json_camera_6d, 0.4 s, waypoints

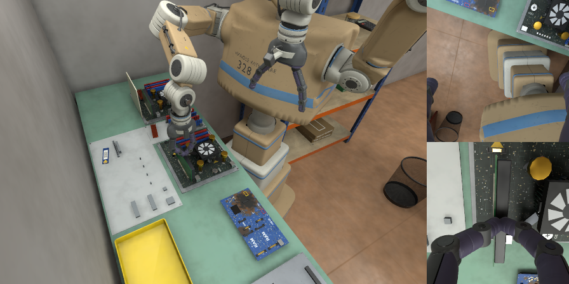R -102 37 840, -4 71 71, 88 -31 35, 0, tips 0 -3 145, 0 8 147. L 164 -123 647, -3 71 71, -76 -48 45, 126, tips 0 75 146, 0 -74 147. Base. Camera 719, 3 -70 -71
{"right": {"position": [-0.102, 0.037, 0.840], "rotation": [-0.466, -0.639, 0.612, 0.884, -0.305, 0.355], "gripper": 0.000, "thumb": [0.000, -0.003, 0.145], "index": [0.000, 0.008, 0.147]}, "left": {"position": [0.164, -0.123, 0.647], "rotation": [-0.654, 0.522, -0.547, -0.756, -0.480, 0.445], "gripper": 0.126, "thumb": [0.000, 0.075, 0.146], "index": [0.000, -0.074, 0.147]}, "base": [0.000, 0.000, 0.000]}

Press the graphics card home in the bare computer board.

{"right": {"position": [-0.099, 0.040, 0.845], "rotation": [-0.470, -0.641, 0.607, 0.882, -0.313, 0.352], "gripper": 0.000, "thumb": [0.000, 0.036, 0.112], "index": [0.000, -0.046, 0.090]}, "left": {"position": [0.164, -0.122, 0.647], "rotation": [-0.654, 0.523, -0.546, -0.756, -0.480, 0.446], "gripper": 0.126, "thumb": [0.000, 0.075, 0.146], "index": [0.000, -0.074, 0.147]}, "base": [0.000, 0.000, 0.000]}
